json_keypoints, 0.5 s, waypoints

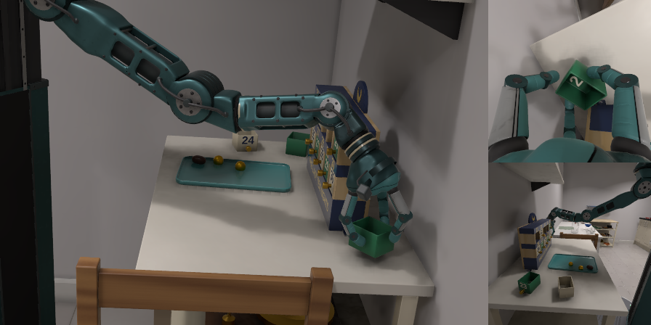R 753 117 59, 25 9 -96, -91 35 -21, 54, tips 0 -28 149, 34 20 152, -34 19 152. Base. Camera 1025 -971 583, -43 83 -35, 87 48 7
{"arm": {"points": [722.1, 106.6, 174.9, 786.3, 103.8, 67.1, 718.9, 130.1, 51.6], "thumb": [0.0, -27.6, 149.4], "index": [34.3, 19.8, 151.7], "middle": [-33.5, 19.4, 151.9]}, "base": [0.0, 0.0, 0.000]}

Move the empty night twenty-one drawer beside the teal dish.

{"arm": {"points": [598.4, 98.1, 178.5, 653.4, 112.8, 68.8, 595.9, 119.7, 56.8], "thumb": [0.0, -27.4, 149.3], "index": [18.5, 10.5, 147.1], "middle": [-17.8, 10.7, 147.4]}, "base": [-0.1, 0.0, 0.000]}
